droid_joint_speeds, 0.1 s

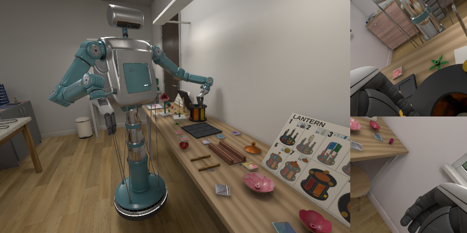R joints -4 40 5 121 25 -79 30, 399 -387 242, 0 0 -100, 97 -25 0, 30, tips 15 25 124, 21 69 125, 4 70 126. L joints 10 53 -2 60 87 -97 -119, 299 504 151, 0 0 -100, 10 99 0, 0, tips 14 -40 123, 18 -48 124, 7 -43 72. Torso joints 508. Base. Camera 1021 -691 499, -62 72 -31, 77 64 -3

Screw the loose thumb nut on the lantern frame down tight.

[-0.02, 0.00, 0.02, 0.02, 0.00, 0.00, 0.00, 0.69, 0.000, 0.000, 0.000, 0.000, 0.000, 0.000, 0.000, 0.000, 0.000, 0.06, 0.01, -0.08, 0.00, -0.04, -0.09, -0.17, 1.00, -0.011, 0.080, 0.033, -0.015, -0.085, 0.040, 0.000, 0.000, -0.012, 0.000, 0.000, 0.000, 0.00]
